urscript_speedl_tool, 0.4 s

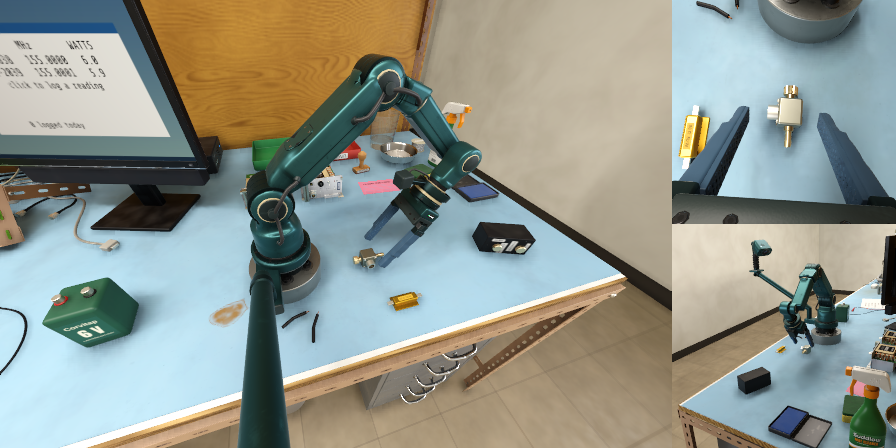R 89 361 331, -55 82 -15, -26 0 97, 70. Camera 414, 0 66 75, 100 0 0

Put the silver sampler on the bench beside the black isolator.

speedl(in_tool([-0.014, 0.000, 0.058, 0.00, 0.00, 0.00]), a=5)
rq_move(32)
